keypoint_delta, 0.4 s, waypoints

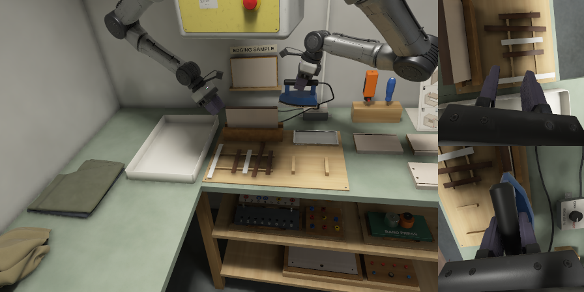R 247 526 1086, -33 94 7, 22 1 97, 25. L -78 570 1050, 55 79 -28, -46 0 -89, 34. Base. Camera 778, -7 58 81, 99 13 0

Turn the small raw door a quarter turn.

R400501524503498523492498474 L500500501 B500500500
